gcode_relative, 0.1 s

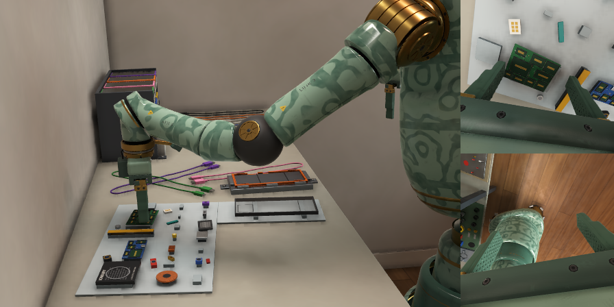R 379 -254 890, -1 0 -100, 0 -100 0, 110. L 492 539 800, 0 0 -100, -85 52 1, 90. Base. Camera -504 1121 1285, 73 -61 -31, -65 -76 -3

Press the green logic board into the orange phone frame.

T2 G91 G1 X-0.6 Y0.9 Z-0.4 A-0.2 B-0.1 C-3.5 S89.9
